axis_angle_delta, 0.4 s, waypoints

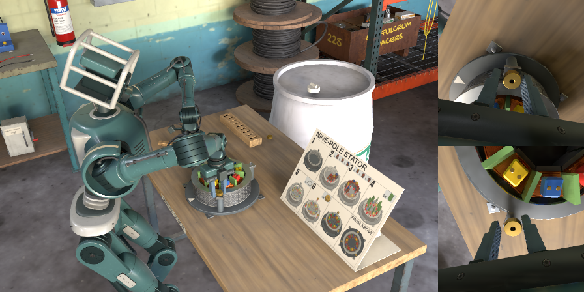R 385 -106 98, -1 0 -100, 92 40 -1, 33. L 311 103 97, 0 1 -100, 71 70 0, 33. Base. Camera 279 -1450 1130, 7 85 -53, 99 -12 -5

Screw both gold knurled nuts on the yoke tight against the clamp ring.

right position: 0.1 -0.2 0.0; rotation: 0.01 0.00 1.00 55.0
left position: 0.0 0.0 0.0; rotation: 0.00 -0.01 1.00 55.1
base: 0.0 0.0 0.0
